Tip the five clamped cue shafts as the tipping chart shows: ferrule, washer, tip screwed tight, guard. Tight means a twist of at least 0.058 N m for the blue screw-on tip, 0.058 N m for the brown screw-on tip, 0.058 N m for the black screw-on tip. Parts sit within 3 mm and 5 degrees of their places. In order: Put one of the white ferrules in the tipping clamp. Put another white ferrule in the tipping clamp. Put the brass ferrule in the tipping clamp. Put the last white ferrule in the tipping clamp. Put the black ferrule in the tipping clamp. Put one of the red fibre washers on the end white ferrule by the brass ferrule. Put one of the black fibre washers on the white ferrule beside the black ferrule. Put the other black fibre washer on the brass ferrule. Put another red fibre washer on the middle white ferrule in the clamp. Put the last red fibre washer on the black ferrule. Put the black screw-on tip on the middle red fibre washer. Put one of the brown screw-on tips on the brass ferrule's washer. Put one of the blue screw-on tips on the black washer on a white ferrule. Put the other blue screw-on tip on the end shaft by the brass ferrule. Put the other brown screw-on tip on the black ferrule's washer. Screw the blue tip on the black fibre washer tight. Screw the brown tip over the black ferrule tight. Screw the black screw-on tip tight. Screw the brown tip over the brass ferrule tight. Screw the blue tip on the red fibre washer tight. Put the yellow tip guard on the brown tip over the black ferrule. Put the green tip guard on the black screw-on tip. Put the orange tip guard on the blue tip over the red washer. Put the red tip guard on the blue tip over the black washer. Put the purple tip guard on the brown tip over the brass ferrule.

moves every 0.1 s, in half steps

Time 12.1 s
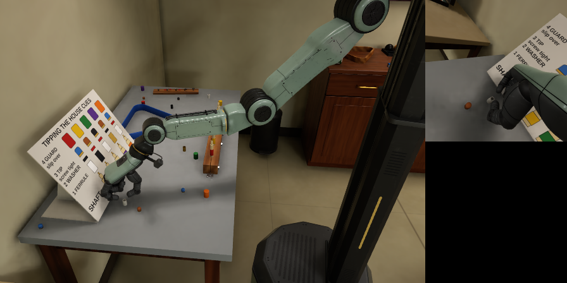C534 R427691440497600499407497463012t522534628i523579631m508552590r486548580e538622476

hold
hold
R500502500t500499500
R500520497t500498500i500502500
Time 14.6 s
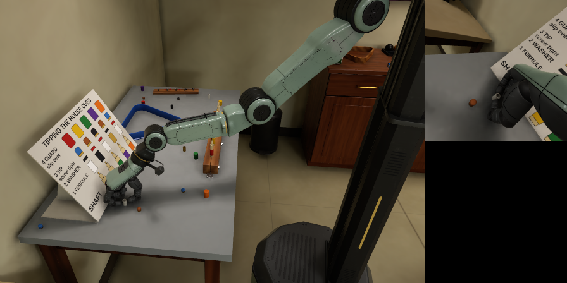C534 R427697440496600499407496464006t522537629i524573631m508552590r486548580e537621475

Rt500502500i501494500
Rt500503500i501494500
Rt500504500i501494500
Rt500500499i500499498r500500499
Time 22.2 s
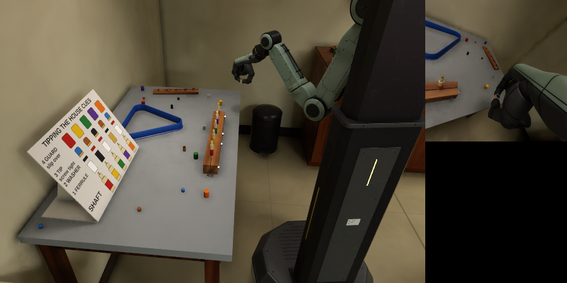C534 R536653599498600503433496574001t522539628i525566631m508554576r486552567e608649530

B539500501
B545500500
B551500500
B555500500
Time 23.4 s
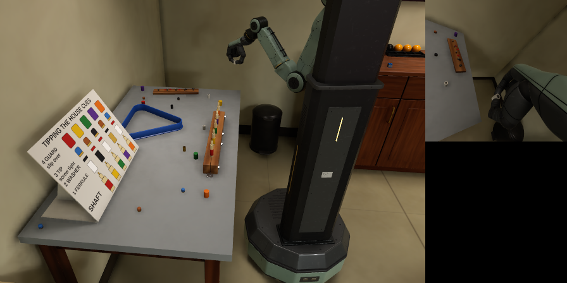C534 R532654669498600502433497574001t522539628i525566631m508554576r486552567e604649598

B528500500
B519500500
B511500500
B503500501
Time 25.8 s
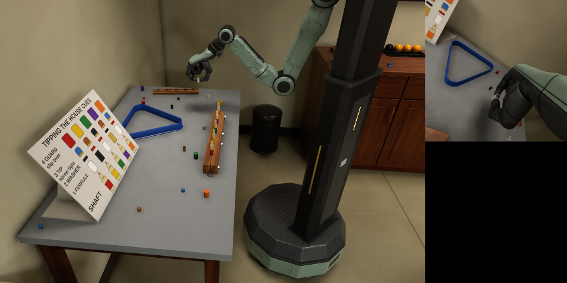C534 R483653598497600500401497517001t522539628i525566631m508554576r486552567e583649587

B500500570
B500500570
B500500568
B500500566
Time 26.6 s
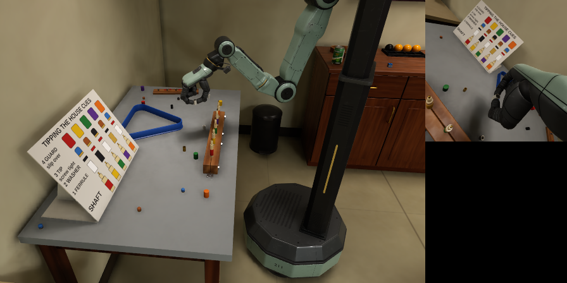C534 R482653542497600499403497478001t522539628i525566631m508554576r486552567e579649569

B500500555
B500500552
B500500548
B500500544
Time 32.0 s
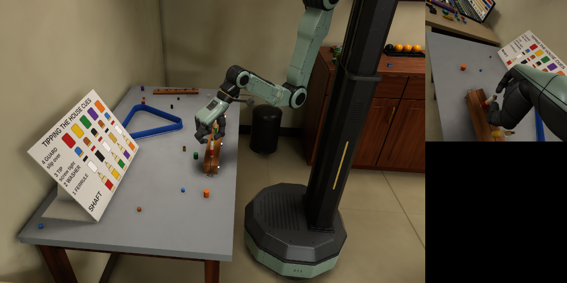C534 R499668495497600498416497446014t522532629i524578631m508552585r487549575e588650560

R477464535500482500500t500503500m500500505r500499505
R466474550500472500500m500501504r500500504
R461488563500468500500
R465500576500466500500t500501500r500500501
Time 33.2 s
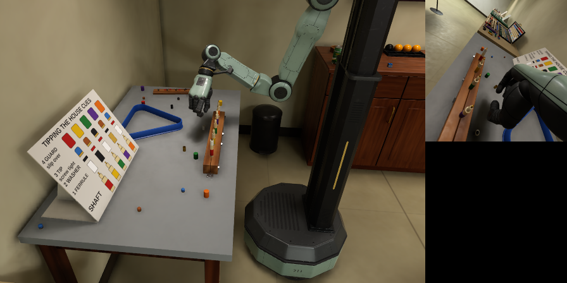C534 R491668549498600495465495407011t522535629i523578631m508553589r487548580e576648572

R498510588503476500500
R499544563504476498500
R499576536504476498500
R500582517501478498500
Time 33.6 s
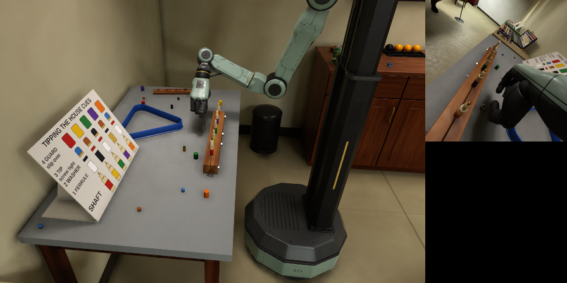C534 R491677561499600496481496402011t522535629i523578631m508553589r487548580e572647577

R500568507501484498500
R499548502503490500500
R500530500
R500516500502498501500
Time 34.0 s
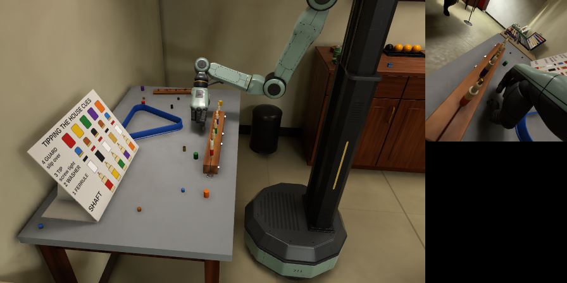C534 R491689562500600496490496401011t522535629i523578631m508553589r487548580e571647577

R500510500
R500504500
hold
hold
R500520500
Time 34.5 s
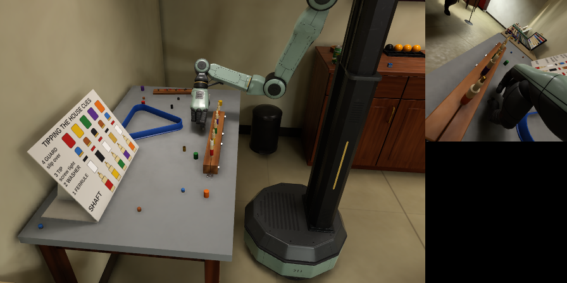C534 R491690562500600497490497401011t522535629i523578631m508553589r487548580e572647577

R500538500
R500532500
R500516500
R500508500
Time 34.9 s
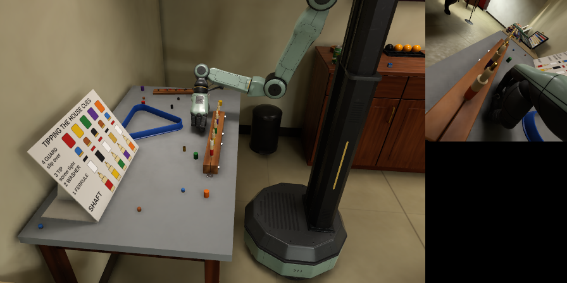C534 R490696562500600497490497401011t522535629i523578631m508553589r487548580e572647577

R500504500
R500502500
hold
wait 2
Rt500503500i501496500
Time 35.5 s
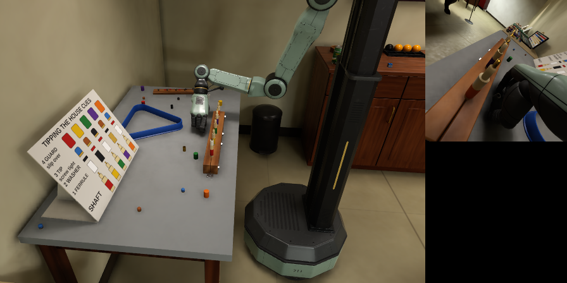C534 R490697562500600497490497401011t522535629i523578631m508553589r487548580e572647577

Rt500504500i501494500
Rt500504500
Ri500494500
Rt500502500i500495500
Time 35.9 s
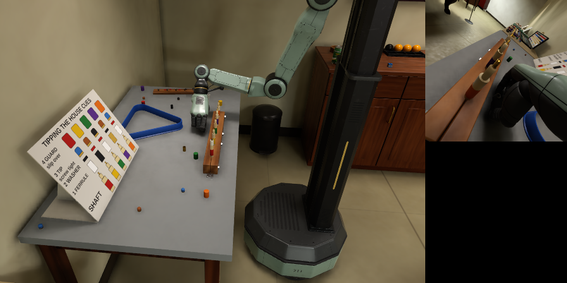C534 R490697562500600497490497401005t522538629i524572631m508553589r487548580e572647577

Ri501494500
Rt500503500i501494500
Rt500501499i500498499
Rt500503497i500497497m500500496r500500497
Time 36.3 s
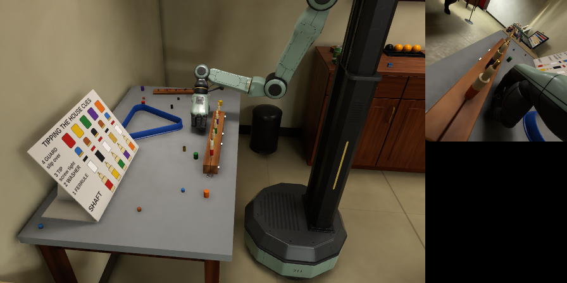C534 R490697562500600497490497401001t522539630i525567632m508553589r487548580e572647577

Rt501504497r500500496
Rt501506498i501495498m500500496
Rm500500496r500500497
Rm500500496r500500497
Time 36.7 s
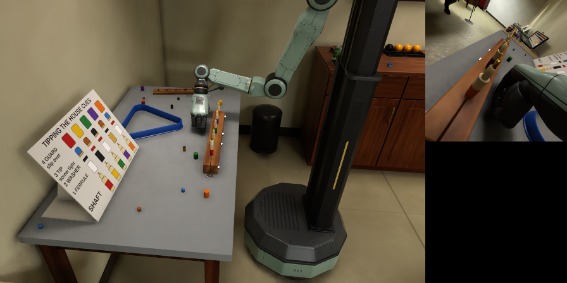C534 R490697562500600497490497401001t523540628i525567631m508553584r487548575e572647577

Rm500500496r500500497
Ri501495497m500500496r500501497
R500490500m500500496r500501497
R500470500
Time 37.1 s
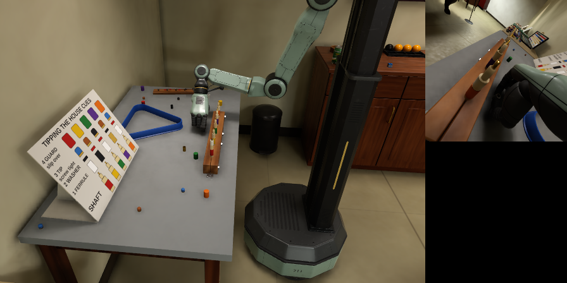C534 R491696562500600497490497401001t523540628i525567631m508553579r487549571e572647577

R501450498500504500500m500501497r500501497
R504434495500512500500
R507422488500518500500
R511412478498522499500r500502499
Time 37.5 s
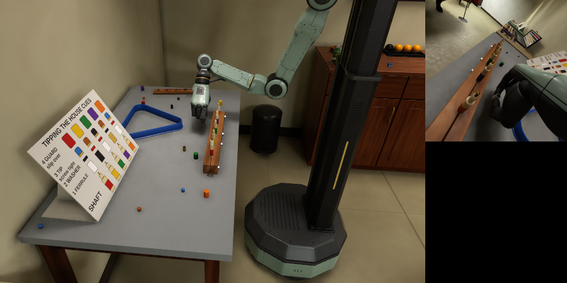C534 R491682561499600497482497402001t523540628i525567631m508554576r487550568e574648576

R514416461498526499500
R515428442500526500500
R517444426500526500500
R521458414498526499500
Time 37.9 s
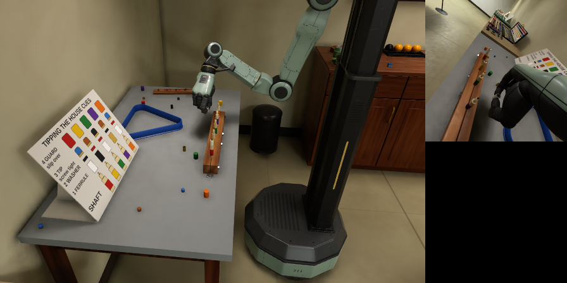C534 R494666549498600497463497407001t522540628i525567631m508554576r487552568e578649573

R528470421498526499500
R538476441498522499500
R537488463497516500500
R527504480
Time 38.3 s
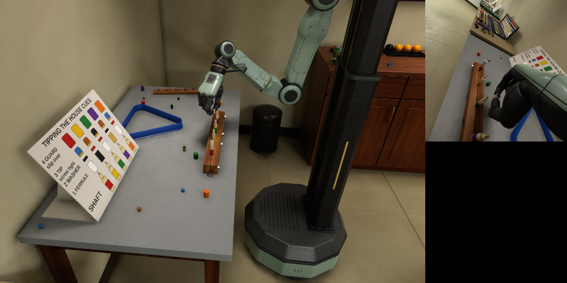C534 R502661535498600497448497415001t522540628i525567631m508554576r487552568e587651569

R514512491
R505510496
R498506499
hold
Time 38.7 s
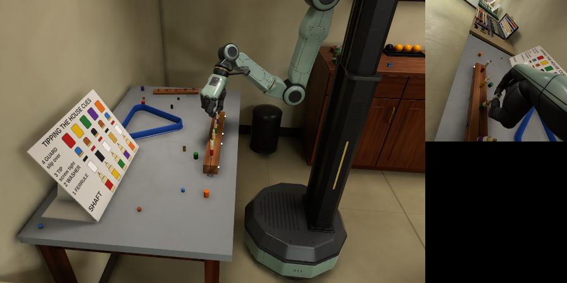C534 R504663534498600497447496415001t522540628i525567631m508554576r487552568e590651569

hold
hold
R500506500
R498512499501500498500
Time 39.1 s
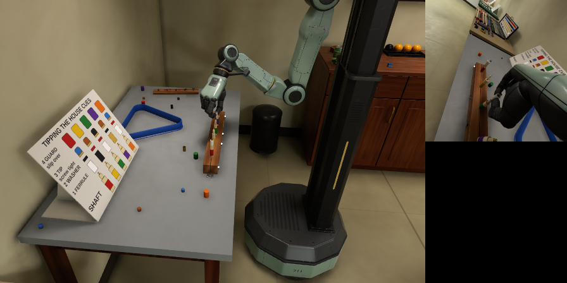C534 R503664534498600497447496415001t522540628i525567631m508554576r487552568e590651569

R500516497
R500516500
R500514500
R500510500
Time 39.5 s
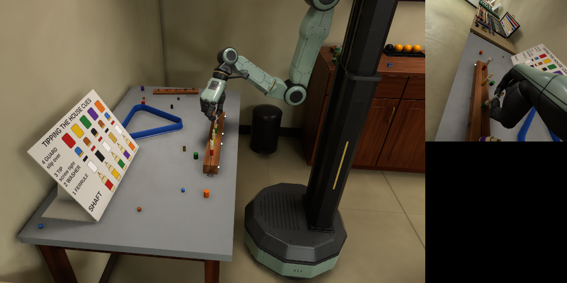C534 R503667534499600497447497415001t522540628i525567631m508554576r487552568e591651569

R500508497
R498508496
R502508501
R504508505
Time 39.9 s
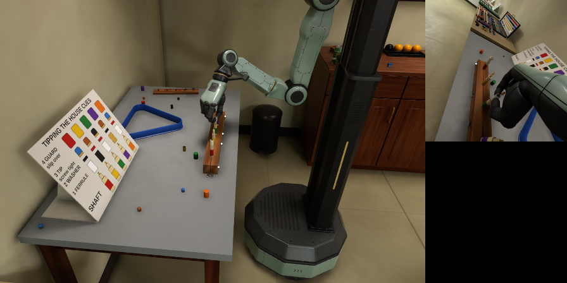C534 R503669534499600497447497415001t522541628i525567631m508554576r487552568e592651569

R502512504
R500516500
R500514500
R500510500
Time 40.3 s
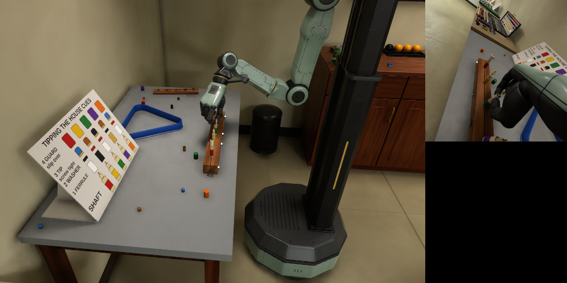C534 R503672534499600497447497415001t522541628i525567631m508554576r487552568e593652569

R500506500
hold
hold
R500502500t501503499i501496498
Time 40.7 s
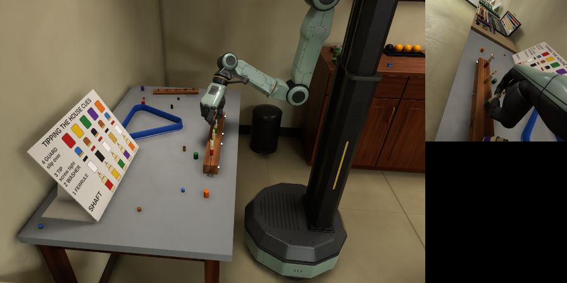C534 R503672534499600497447497415001t522541628i525567631m508554576r487552568e594652569

Rt500501500i500499500
Rt500499500i500501500
R500502500
Rt500499500i500501500
Rt500499500i500501500
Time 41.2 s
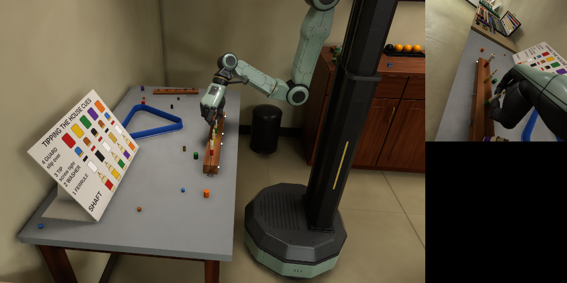C534 R503673534499600497447497415003t522539629i525569631m508554576r487552568e594652569

Rt500497500i499503500
R500498500t500492501i498509499m500499504r500498503
R500484500t500494500m500500507r500497507
R492470501t500497500i499506500m500500507r500497508
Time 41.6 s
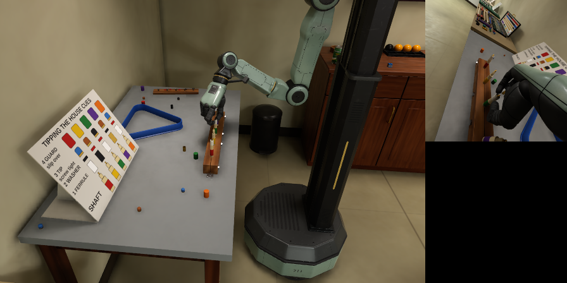C534 R503670534498600497447497415014t522533629i523577630m508553581r487549573e593652569

R469468505500496500500t500501499m500500507r500499507
R444476509500494500500t500502500m500499506r500499505
R423502508500498500500m500499505r500500503
R413528504500506500500r500500502
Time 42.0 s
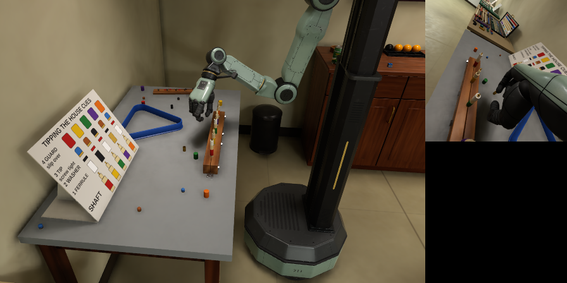C534 R490668535499600497449497414012t522534629i523579631m508552588r487548579e581650569

R416546496500514500500
R426554483500522503500
R442556460500528503500
R457554444500530503500
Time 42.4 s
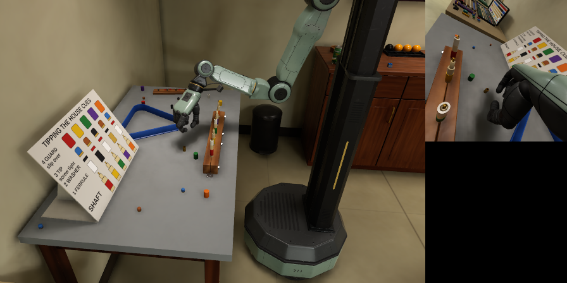C534 R475680529499600497435498424012t522534629i523579631m508552589r487549580e573648567

R472548440500526503500
R483540448499520504500
R490532466499512504500
R499526482
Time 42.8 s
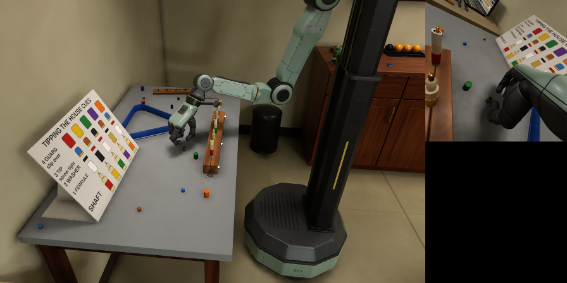C534 R471688520498600498426497433012t522534629i523579631m508552589r487549580e573648564

R500518493
R500510497
hold
hold
hold
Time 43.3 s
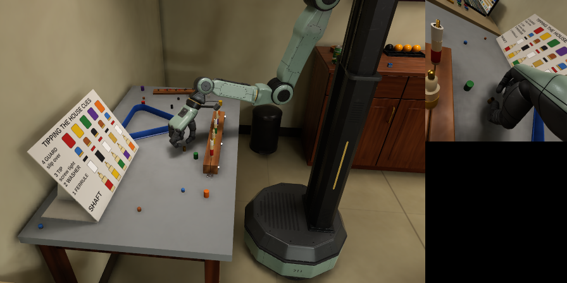C534 R471690519497600498426496433012t522534629i523579631m508552589r487549580e574648563

R500520500
R500536500
R501532498
R501518498
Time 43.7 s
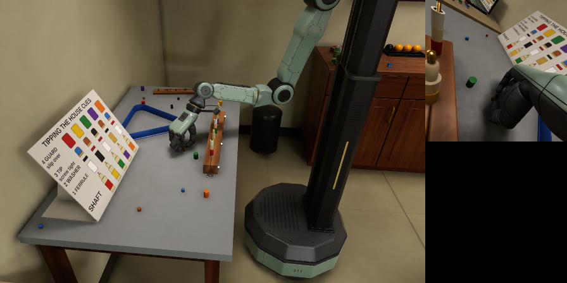C534 R471696519498600498426497433012t522534629i523579631m508552589r487549580e575648564

R500508500
R502504501
hold
hold
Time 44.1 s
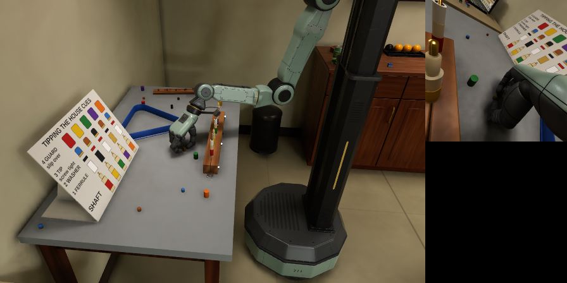C534 R471697519497600498426496433012t522534629i523579631m508552589r487549580e575648564

hold
Rt500503500i500496500
Rt500504500i501495500
Rt500504500i501495500
Ri501495500
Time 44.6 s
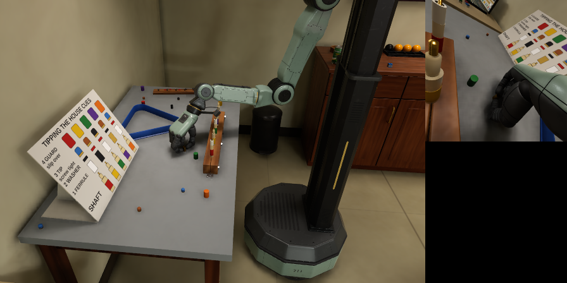C534 R471697519497600498426496433006t522538629i524574631m508552589r487549580e575648564

Ri500495500
Rt500502500i500495500
Rt500502500i500495500
Rt500504500i501495500
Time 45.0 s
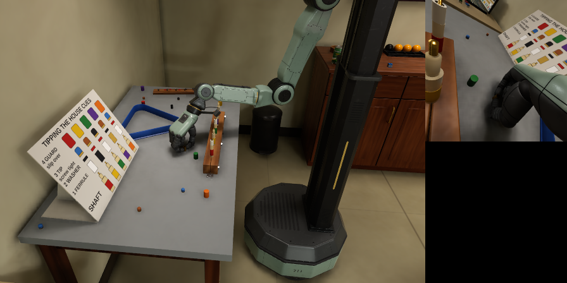C534 R471697519497600498426496433001t522540629i524568631m508552589r487549580e575648564

Rt500501499i500498499
Rt501503497i501497497m500500497r500500497
Rm500500496r500500496
Rt501505498i501495498
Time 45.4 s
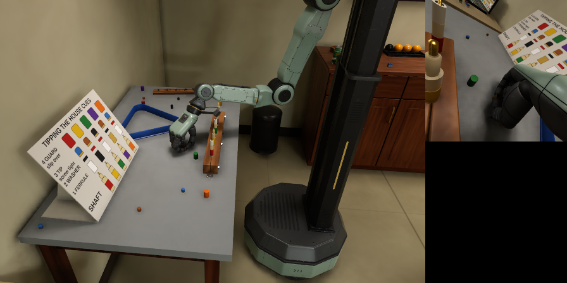C534 R471697519497600498426496433001t523540628i525568630m508552586r487549576e575648564

Rt500505499m500500496r500500497
Rm500500496r500500497
Rm500500496r500500497
R500490503m500500496r500501497
